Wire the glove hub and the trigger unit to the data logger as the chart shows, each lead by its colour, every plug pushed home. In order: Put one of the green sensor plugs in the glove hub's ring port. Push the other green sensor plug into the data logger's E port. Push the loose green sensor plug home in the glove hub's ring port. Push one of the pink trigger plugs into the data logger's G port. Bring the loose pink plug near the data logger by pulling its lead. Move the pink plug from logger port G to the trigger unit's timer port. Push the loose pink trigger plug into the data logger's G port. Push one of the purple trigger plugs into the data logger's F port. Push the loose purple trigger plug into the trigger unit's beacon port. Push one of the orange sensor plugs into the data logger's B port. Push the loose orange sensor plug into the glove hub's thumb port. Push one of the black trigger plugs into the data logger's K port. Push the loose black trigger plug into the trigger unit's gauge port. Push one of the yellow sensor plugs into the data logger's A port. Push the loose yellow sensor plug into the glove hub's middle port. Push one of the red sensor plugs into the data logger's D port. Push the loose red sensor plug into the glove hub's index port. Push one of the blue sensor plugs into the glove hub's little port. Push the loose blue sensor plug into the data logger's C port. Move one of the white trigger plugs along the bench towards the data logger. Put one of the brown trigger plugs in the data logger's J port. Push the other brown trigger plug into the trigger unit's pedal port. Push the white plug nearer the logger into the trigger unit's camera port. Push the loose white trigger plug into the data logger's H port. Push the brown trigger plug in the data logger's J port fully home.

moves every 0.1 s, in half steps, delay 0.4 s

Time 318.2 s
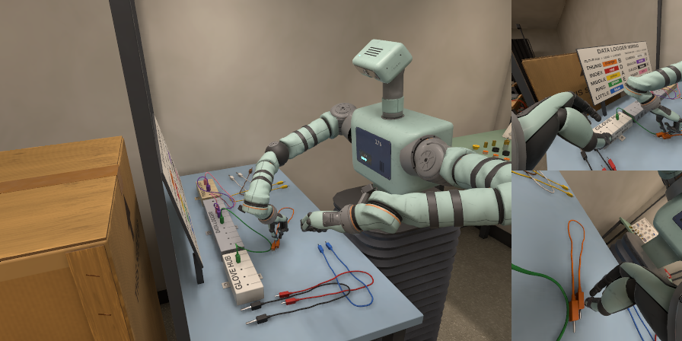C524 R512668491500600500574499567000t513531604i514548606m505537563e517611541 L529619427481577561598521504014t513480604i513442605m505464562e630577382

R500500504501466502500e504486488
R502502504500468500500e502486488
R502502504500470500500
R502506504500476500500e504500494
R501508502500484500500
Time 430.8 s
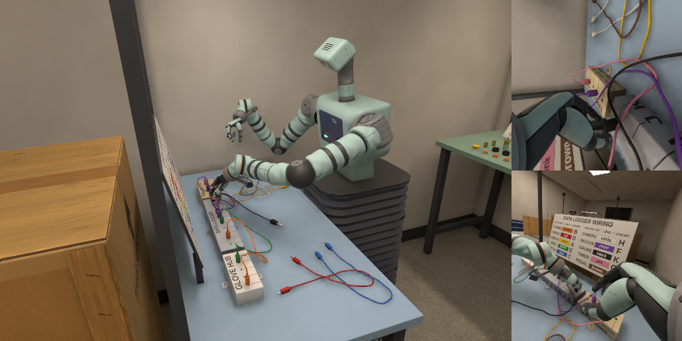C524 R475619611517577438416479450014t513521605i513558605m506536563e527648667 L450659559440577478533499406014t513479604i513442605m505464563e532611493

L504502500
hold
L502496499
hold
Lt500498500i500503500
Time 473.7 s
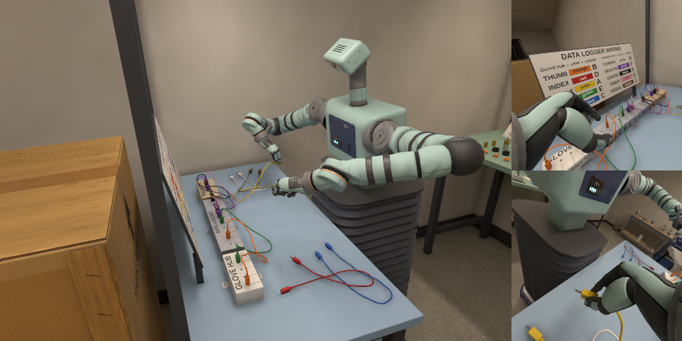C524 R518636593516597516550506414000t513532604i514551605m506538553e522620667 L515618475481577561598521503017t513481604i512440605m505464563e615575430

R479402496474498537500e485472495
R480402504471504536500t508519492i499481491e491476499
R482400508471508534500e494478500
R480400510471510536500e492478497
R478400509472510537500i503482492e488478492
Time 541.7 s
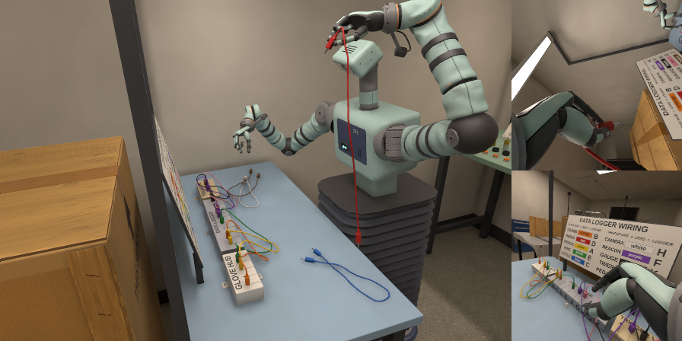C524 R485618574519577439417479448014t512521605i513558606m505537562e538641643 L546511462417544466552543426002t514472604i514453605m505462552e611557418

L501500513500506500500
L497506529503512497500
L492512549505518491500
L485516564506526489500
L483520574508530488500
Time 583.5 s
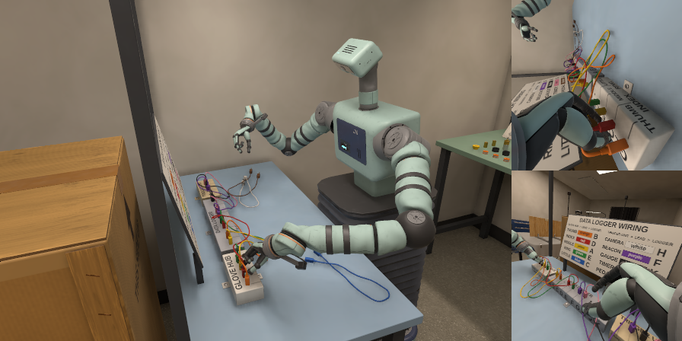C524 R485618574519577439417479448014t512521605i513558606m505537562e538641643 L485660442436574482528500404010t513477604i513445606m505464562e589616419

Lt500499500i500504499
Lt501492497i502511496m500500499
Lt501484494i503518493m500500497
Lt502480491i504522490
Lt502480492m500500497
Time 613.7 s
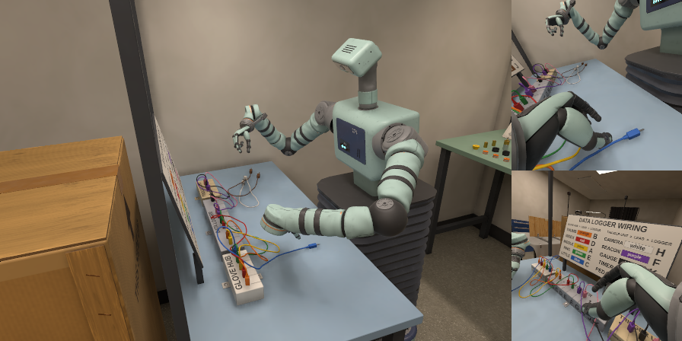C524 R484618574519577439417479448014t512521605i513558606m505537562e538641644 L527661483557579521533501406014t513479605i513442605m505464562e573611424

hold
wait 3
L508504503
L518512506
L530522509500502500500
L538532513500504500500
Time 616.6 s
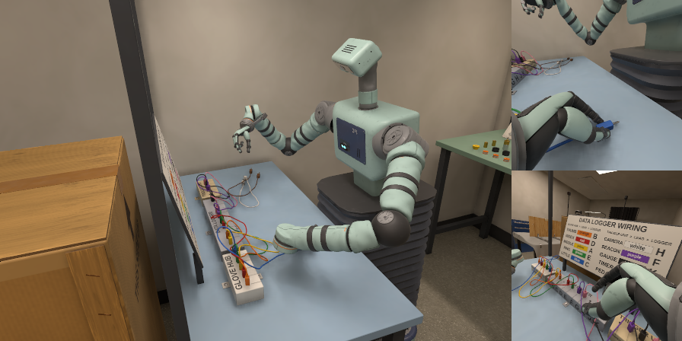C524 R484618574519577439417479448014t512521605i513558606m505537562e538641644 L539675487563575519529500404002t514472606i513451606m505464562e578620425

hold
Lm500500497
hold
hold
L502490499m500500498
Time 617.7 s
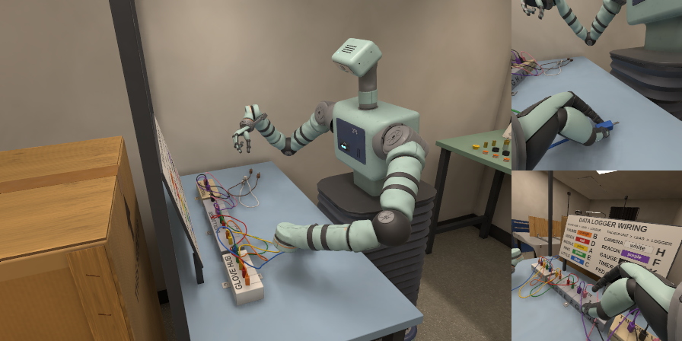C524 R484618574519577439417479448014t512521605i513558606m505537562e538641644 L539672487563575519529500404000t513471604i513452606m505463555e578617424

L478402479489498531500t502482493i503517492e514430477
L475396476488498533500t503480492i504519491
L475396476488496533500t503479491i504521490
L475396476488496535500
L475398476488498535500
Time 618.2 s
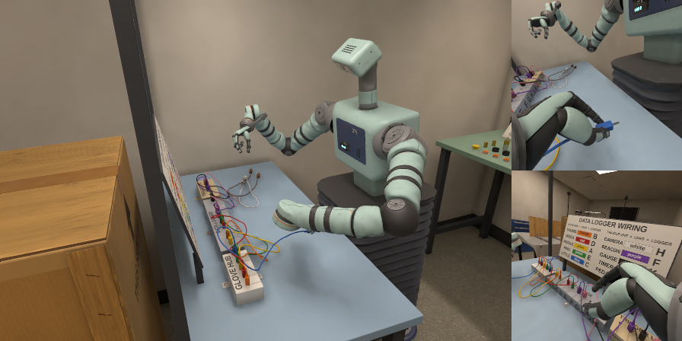C524 R484618574519577439417479448014t512521605i513558606m505537562e538641644 L535652484551585515530499405001t513471605i513452606m505462553e581603418

L476412478487500536500t502482493i503518492
L474436478486500538500t502484494i503516493
L473482481484500545500t502486495i502515494
L471526482485502552500t502490497i499511496
L469552482483504554500t503488496i498513495
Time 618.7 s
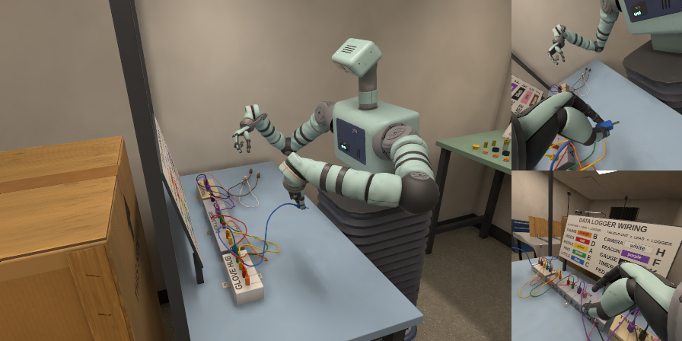C524 R484618574519577439417479448014t512521605i513558606m505537562e538641644 L527625476519598505533498406001t513470604i514452606m505462553e587587415

L469566482482504557500t504486495i500515494
L470572484484504561500t504484494i502517493
L471568488485504558500t503482493i502519492
L479544502487502548500t502480492i502521491
L487510521491502536500t502479492i500522490
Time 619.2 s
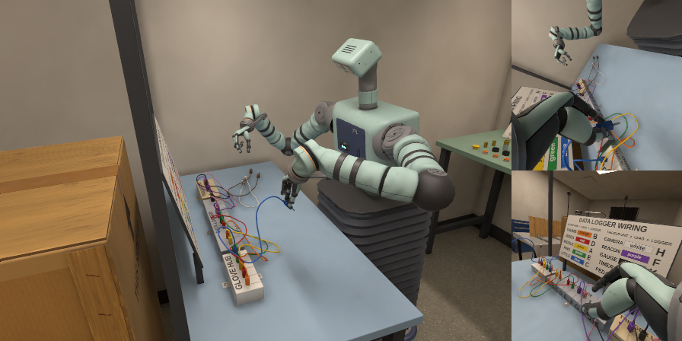C524 R484618574519577439417479448014t512521605i513558606m505537562e538641644 L516628471472596490532499405001t513471605i514452606m505462553e595592413

L494464544495504519500
L502428562498504505500t503485495i501516494
L505412569500504496500t503490497i501510496
L504404574501504493500
L506402573500504496500i500511496
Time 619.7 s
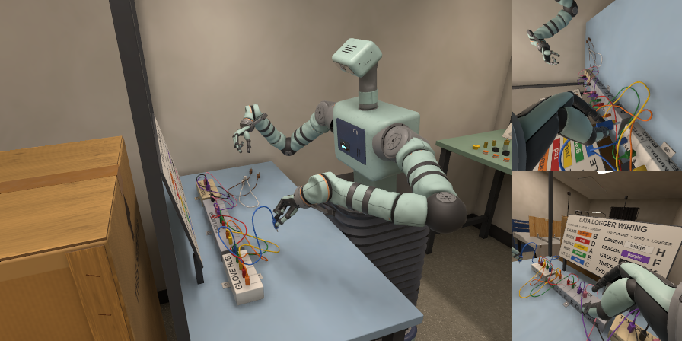C524 R485618574519577439417479448014t512521605i513558606m505537562e538641644 L508637471435574482529502404001t514470604i515452606m505462553e599603413

L506406571502504495500t500490497
L501420565502504495500
L489440557500504496500
L467488540500502496500
L445534518t499488496
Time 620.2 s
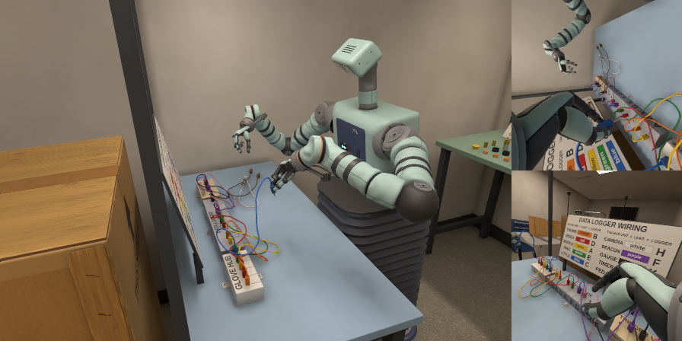C524 R484618574519577439417479448014t512521605i513558606m505537562e538641644 L509612491436575484526501403002t516471605i514452606m505462553e580592418

L431564505500500500500t499486495i502514495
L425580501498498501500t500484495i503516494
L423582497498496505500t500483494i503518493
L426578494497498510500t500481492i504520491
L429572490497498514500t500479492i503522490
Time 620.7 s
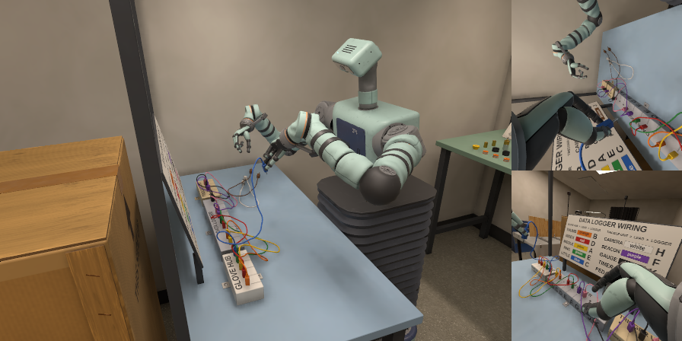C524 R484618574519577439417479448014t512521605i513558606m505537562e538641644 L500609502440578485524500403002t516471605i513452606m505462553e565594426

L430568488497496519500
L437562485496496521500
L449558486497496519500i503522490
L468556490496498512500
L486552493499500507500
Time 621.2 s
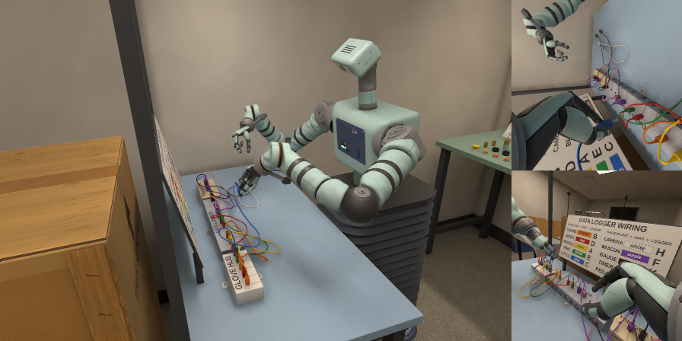C524 R484618574519577439417479448014t512521605i513558606m505537562e538641644 L478630501435574482526499403001t516470605i514452606m505462553e559610434

L496550495500500504500
L500546496t500483493i503519492
L504540498t499489496i502513495
L507534501t499491497i502511496
L508520503t499489497i502512496
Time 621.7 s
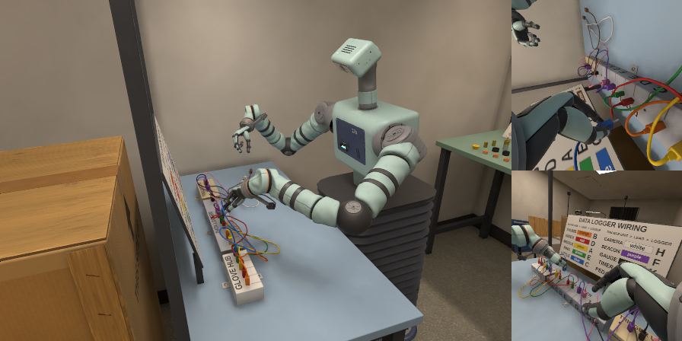C524 R484618574519577439417479448014t512521605i513558606m505537562e538641644 L467646499428566479528500404001t515470605i514452606m505462553e560621439

L508510503
hold
hold
hold
hold
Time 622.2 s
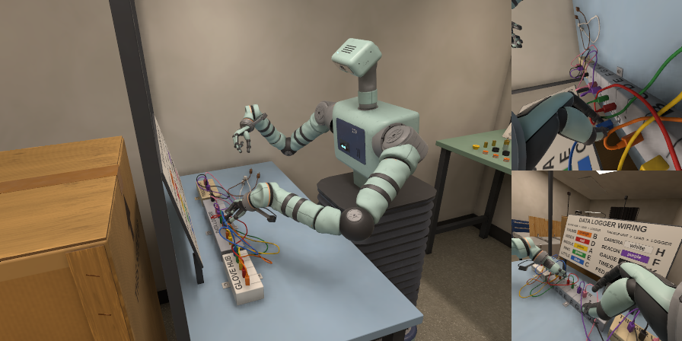C524 R484618574519577439417479448014t512521605i513558606m505537562e538641644 L468655499427565479528500404002t513471605i514452606m505462553e561626440

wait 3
L504500498
L506502500
L508504499
L508506499
L504506498
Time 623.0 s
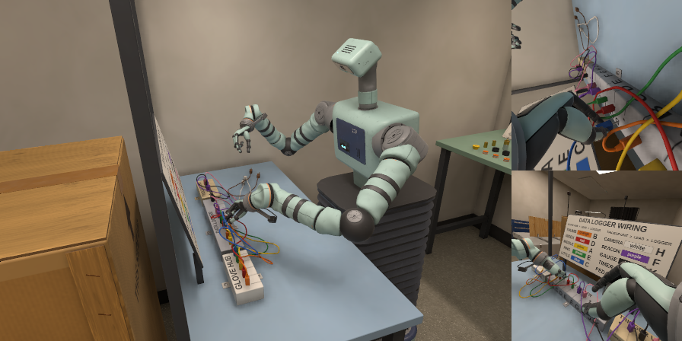C524 R484618574519577439417479448014t512521605i513558606m505537562e538641644 L468656500427565479528500404001t513471605i513451606m505462553e562626440

L498506501
L496506502
L498504501
L502504499
L504506498
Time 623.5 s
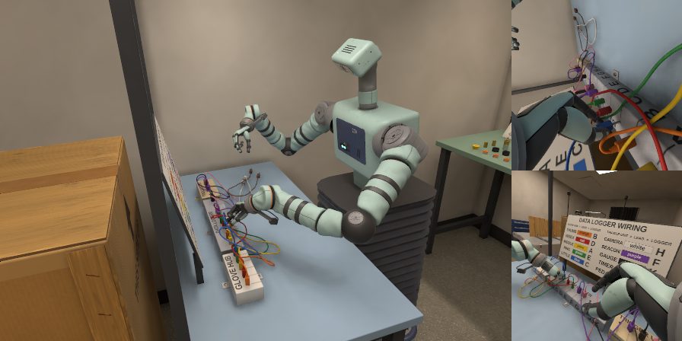C524 R484618574519577439417479448014t512521605i513558606m505537562e538641644 L469658500427565479528500404001t513471605i513451606m505462553e562627441

Lt501488496i502514495
Lt502486495i503516494
Lt502484494i503518493
Lt503482493i504520492
Lt503480492i504522491
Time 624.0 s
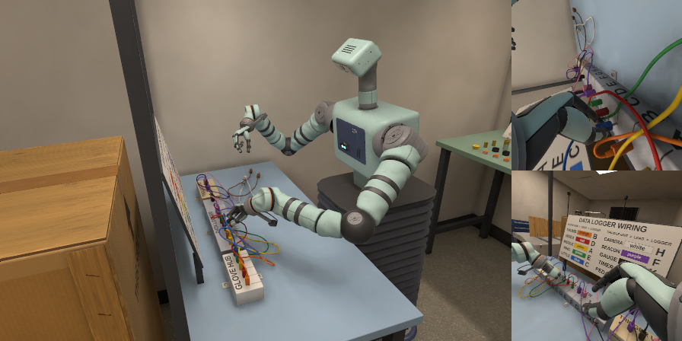C524 R485618574519577439417479448014t512521605i513558606m505537562e538641644 L468659500427565479528500404001t512471605i513451606m505462553e562628441

Lt503478491i504524489
hold
Li504524489
hold
hold
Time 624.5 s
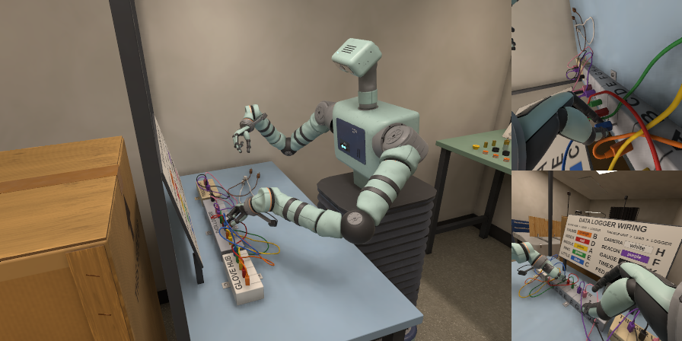C524 R484618574519577439417479448014t512521605i513558606m505537562e538641644 L468659500427565479528500404000t512470605i513451606m505462553e562628441

L502504495t505471486i506531483
L501510493t505469484i506533481
L503516490i507534480
L503520490t506469483
L501520491
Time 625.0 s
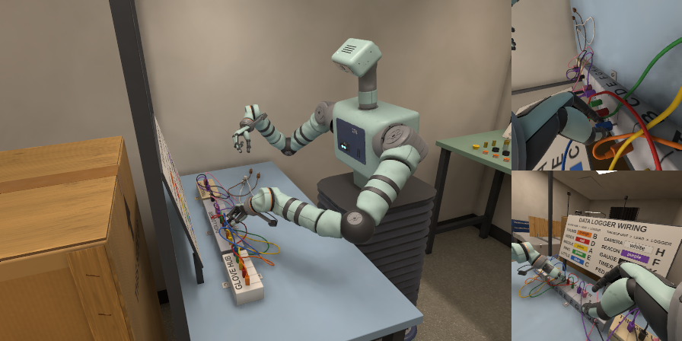C524 R484618575519577439417479448014t512521605i513558606m505537562e538641644 L468659500427565479528501404000t511469604i514451606m505462553e562628441

L501522491t507469484
L499520492
hold
hold
hold
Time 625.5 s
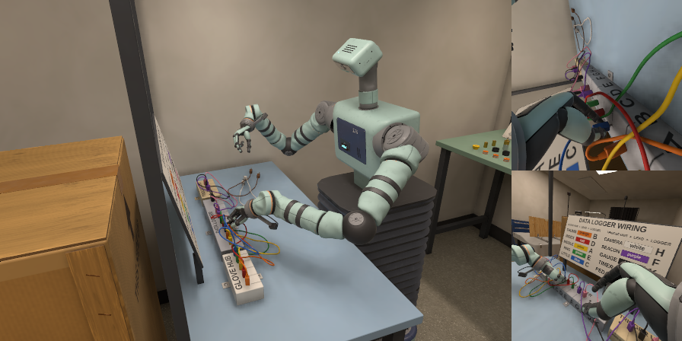C524 R485618575519577439417479448014t512521605i513558606m505537562e538641644 L469662500427565480528501404000t507468603i513451606m505462553e563629441

L499514492
hold
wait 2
L500512494t511470485
L500510494t510477490i506527486m500500501
L500508496t508494498i502510495m500501504
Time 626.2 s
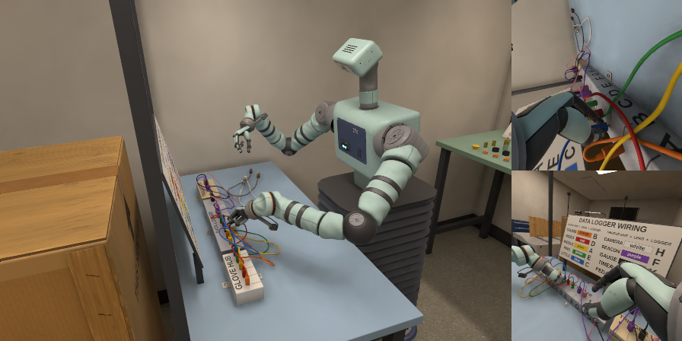C524 R485618575519577439417479448014t512521605i513558606m505537562e538641644 L469662500427565480528501404000t505468603i513451606m505462553e563629442

L501504497t508508501i500495499m500501508
L502502499t508510501i500493499m500501505
Lt506509501i499491500
L504492498t504508501m500500502
L504488498500502500500t502506500i499494500
L502486499500506500500
L499484498500508500500m500500502
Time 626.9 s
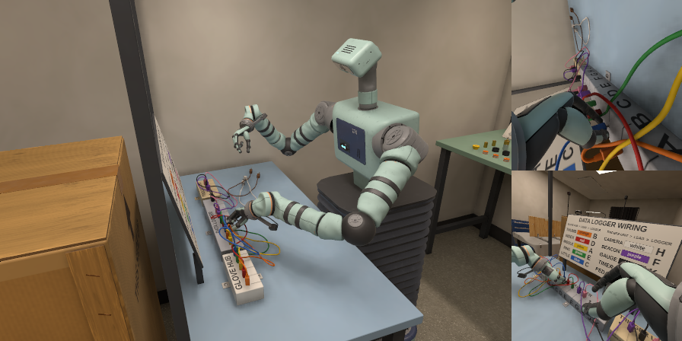C524 R484618574519577439417479448014t512521605i513558606m505537562e538641644 L468663500427566479528500404009t513476604i513446605m505464559e563630442

L497486499500506500500t499501500i500498500
L500490500500504500500t499500500
Lt498499500i500499500
hold
L502496499t497498500
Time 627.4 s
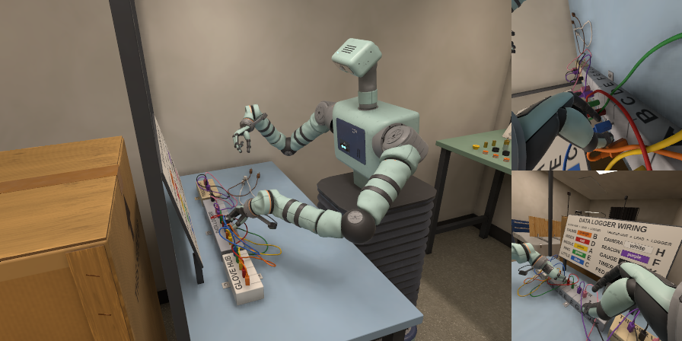C524 R484618574519577439417479448014t512521605i513558606m505537562e538641644 L468660499427566482524500403015t515481604i513442605m505464562e562626440

Li500499501
Lt497499500i500500501
Lt498498500i500501500
Lt499496500i500505500
Li500505500
Lt500496500
Lt499497500i500505500
Lt499497500i500505500
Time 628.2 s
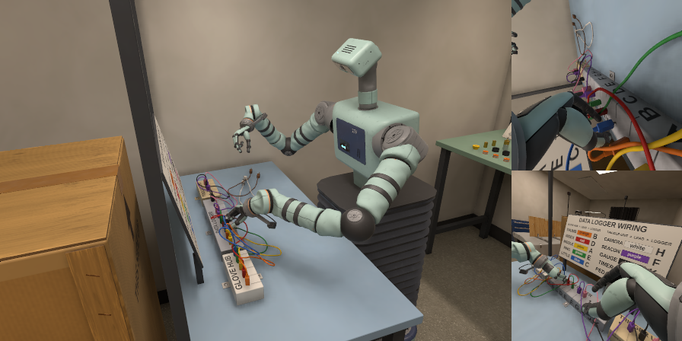C524 R484618574519577439417479448014t512521605i513558606m505537562e538641644 L468659499426565483523500403011t513477604i513443605m505464562e562625440

Lt499497500i501505500
Lt499500500i500502500
Lt500491498i502510497m500500499
Lt501483494i503517493m500500497
Lt501479492i504521491
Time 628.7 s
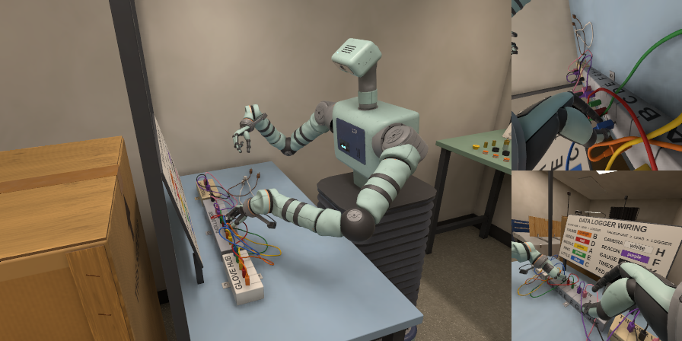C524 R484618574519577439417479448014t512521605i513558606m505537562e538641644 L468660499426565483523500403003t514472604i513450606m505464562e562625440

Lm500500497
Lm500500497
Lt501480492i504520491
Lm500500497
hold
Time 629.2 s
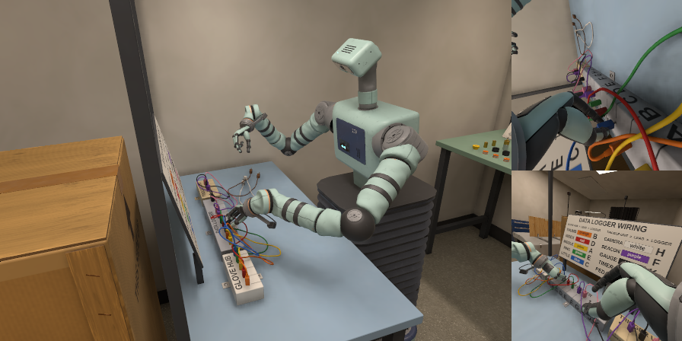C524 R484618574519577439417479448014t512521605i513558606m505537562e538641644 L468659499426565483523500403000t514471604i513452605m505464560e562625440

hold
L502502499t502476489i505524488m500500498
L503506497t503471485i506529483m500500498
L502510495t503470485i506530483m500500498
L501516493i507530482m500499498
L501518493t504470485i507531482
L500520494
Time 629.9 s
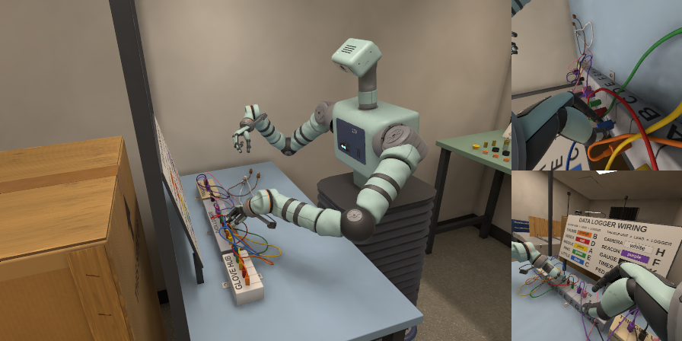C524 R484618574519577439417479448014t512521605i513558606m505537562e538641644 L468660499426565483523500403000t513470604i513452605m506463555e562625440

L500518494
hold
hold
L500508496
L500504496
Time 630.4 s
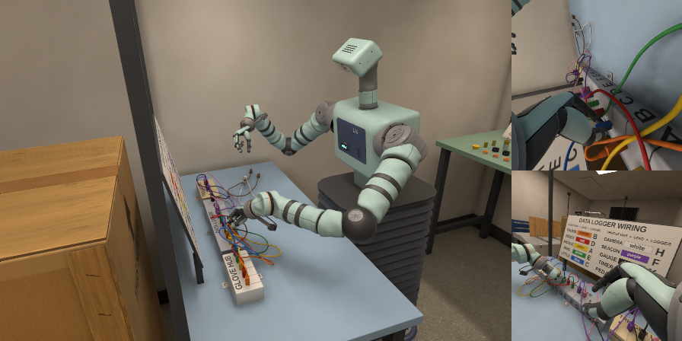C524 R485618575519577439417479448014t512521605i513558606m505537562e538641644 L468662499426565483523501403000t511469604i513452606m506462553e562626440

L501498497
L502494499
L504492498
L504490498
hold
hold
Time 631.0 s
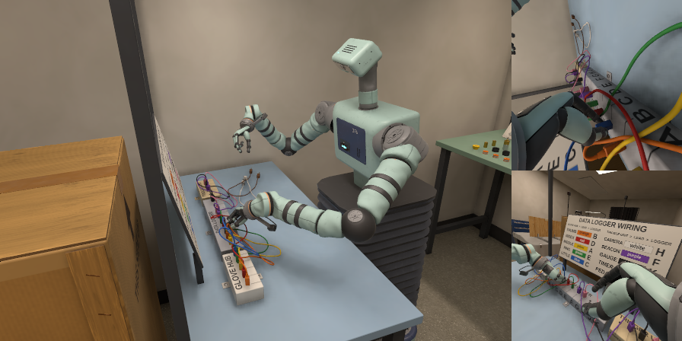C524 R484618574519577439417479448014t512521605i513558606m505537562e538641644 L468661499426565483523500403000t512470604i513452606m506462553e562626440

hold
hold
hold
hold
hold
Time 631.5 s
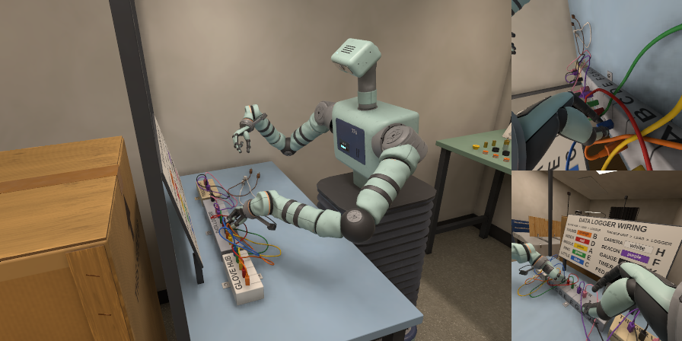C524 R484618574519577439417479448014t512521605i513558606m505537562e538641644 L468661499427566483523500403000t514470604i513452606m506462553e562626440

Lt502473486i506528484
Lt501486494i503514493m500500503
Lt499503499i500497499m500502505
Lt498509500i499491500m500501505
Lt498510500i498490500
Lt498510501i498490500m500500502
L502498499t498508500i499496500m500500502
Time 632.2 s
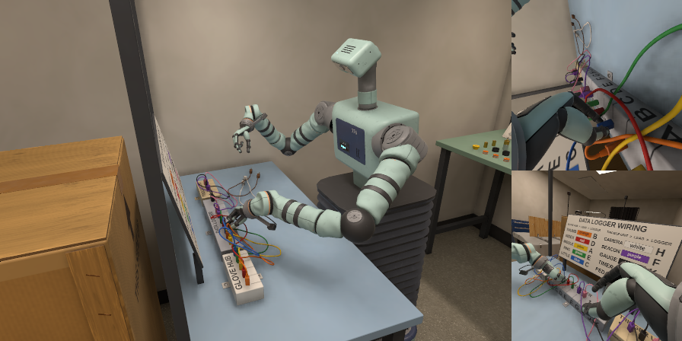C524 R484618574519577439417479448014t512521605i513558606m505537562e538641644 L468661499426566483523500403001t515470604i514451605m506463555e562626440

Li500498500
Lt499504500m500500502
hold
Li500498501m500500502
hold
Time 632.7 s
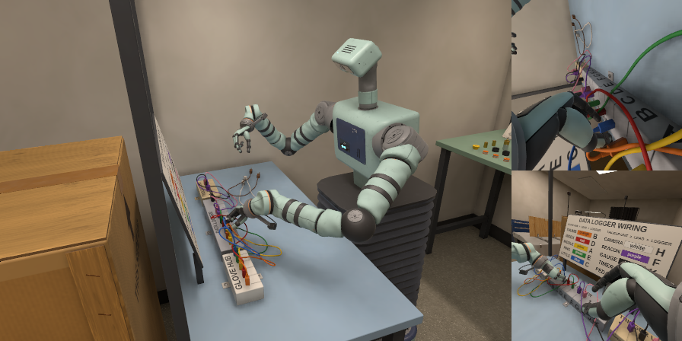C524 R484618574519577439417479448014t512521605i513558606m505537562e538641644 L468660499426565483523500403015t513480604i513442605m506464560e562625440

L506492500t498502501
L512484502
L521474504i499498500
L533462506t499500501
L545454503503498497500
L554450499505492491500t500499500i500501500
L563452491508482482500t501498500
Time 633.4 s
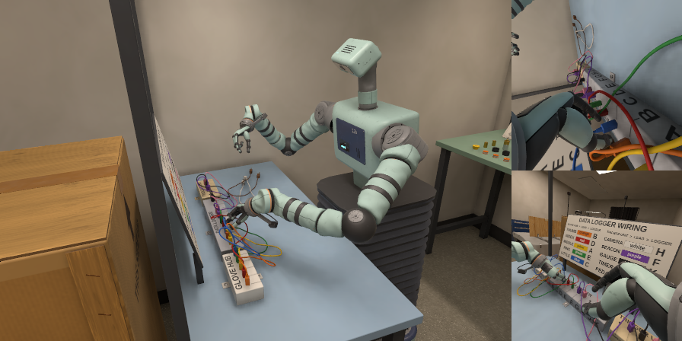C524 R484618574519577439417479448014t512521605i513558606m505537562e538641644 L470657500426565483523500403017t512482605i513441606m506464562e563625438

L572454481514474471500t501498499
L579456472520466466500i500501500
L581458465525462461500
L570462460530460462500t500499500
L554464458532460463500
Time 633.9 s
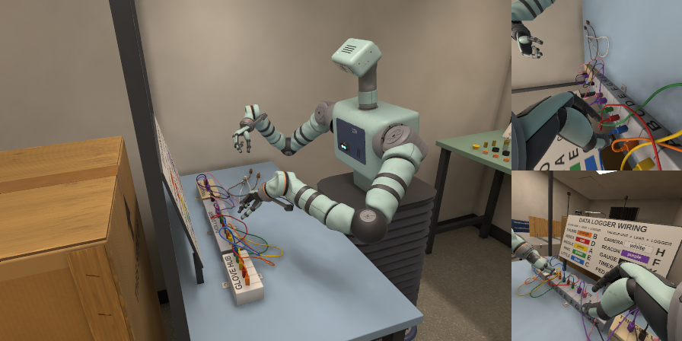C524 R484618574519577439417479448014t512521605i513558606m505537562e538641644 L486645498438576479535503406016t512481605i512441606m506464562e568620431

L539466454535460464500
L523468451539460469500
L514470451542462472500
L513470452544464475500e545484479
L514470449544464480500
